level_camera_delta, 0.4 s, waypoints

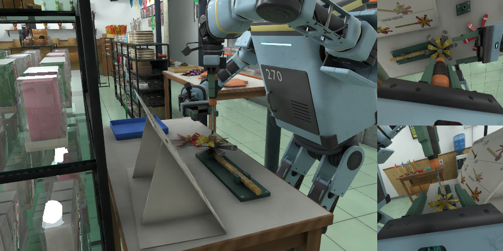R 55 282 1076, 32 0 -95, -95 0 -32, 70. L 73 191 1017, -1 100 -1, 14 2 99, 29. Base. Camera 432, -1 29 96, 100 2 0

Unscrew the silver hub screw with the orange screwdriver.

R499500500500500500500 L502504496501401502471 B500500500
